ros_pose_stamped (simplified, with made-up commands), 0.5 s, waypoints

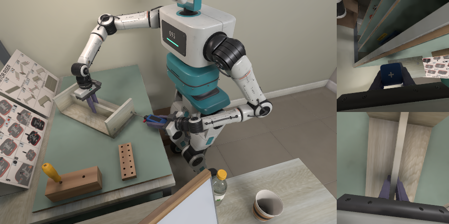R 545 -207 809, 1 -1 -100, 85 53 0, 16. L 307 45 814, 49 -80 -34, 85 52 0, 42. Base. Camera 540 703 1534, -33 -65 -69, -88 48 -4
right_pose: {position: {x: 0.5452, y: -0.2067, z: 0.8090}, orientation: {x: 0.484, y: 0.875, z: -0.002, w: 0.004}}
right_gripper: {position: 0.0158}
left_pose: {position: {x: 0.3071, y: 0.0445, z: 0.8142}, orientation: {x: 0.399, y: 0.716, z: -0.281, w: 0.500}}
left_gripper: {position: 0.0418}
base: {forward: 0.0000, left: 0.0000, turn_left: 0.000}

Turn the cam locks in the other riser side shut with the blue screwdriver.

right_pose: {position: {x: 0.5394, y: -0.2041, z: 0.8022}, orientation: {x: 0.490, y: 0.872, z: -0.002, w: 0.001}}
right_gripper: {position: 0.0000}
left_pose: {position: {x: 0.3629, y: 0.1023, z: 0.8138}, orientation: {x: 0.395, y: 0.718, z: -0.278, w: 0.501}}
left_gripper: {position: 0.0321}
base: {forward: -0.0002, left: 0.0003, turn_left: 0.000}
